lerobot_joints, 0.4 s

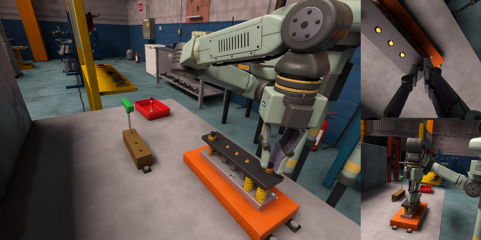R joints -20 107 -70 105 -67 103 -134, 332 431 132, 0 0 -100, -100 8 0, 11. Torso joints 602. Base. Camera 497 738 364, 8 -89 -45, -99 -10 3
{"j1.pos": -19.9, "j2.pos": 107.4, "j3.pos": -70.0, "j4.pos": 104.9, "j5.pos": -67.3, "j6.pos": 103.5, "j7.pos": -134.5, "grip.pos": 9, "t1.pos": 601.7, "forward.pos": 0.0, "left.pos": 0.0, "turn_left.pos": 0.0}

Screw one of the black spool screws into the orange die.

{"j1.pos": -17.9, "j2.pos": 113.8, "j3.pos": -74.2, "j4.pos": 104.9, "j5.pos": -62.8, "j6.pos": 97.6, "j7.pos": -84.9, "grip.pos": 0, "t1.pos": 599.8, "forward.pos": 0.0, "left.pos": -0.1, "turn_left.pos": 0.0}
